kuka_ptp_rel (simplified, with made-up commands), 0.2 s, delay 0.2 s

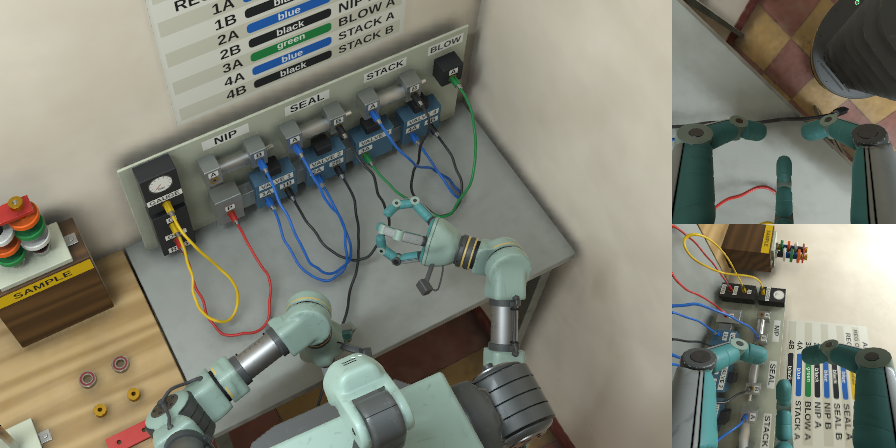R joints 6 12 29 112 113 -88 -6, 497 -250 305, 71 71 0, 29 -29 91, 42, tips 0 -29 133, 25 15 132, -25 14 133. L joints 44 3 -75 91 79 -108 98, 393 -98 64, 3 -16 -99, -97 24 -7, 42, tips 0 29 133, 25 -15 132, -25 -14 132. Torso joints 510. Base. Camera -254 172 1761, 46 -21 -86, -42 -91 -1

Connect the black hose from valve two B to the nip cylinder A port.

R: GRIP(41.8)
L: PTP_REL {A1 0.08, A2 -0.18, A3 0.05, A4 -0.36, A5 0.32, A6 -0.02, A7 -0.16}
L: GRIP(41.9)
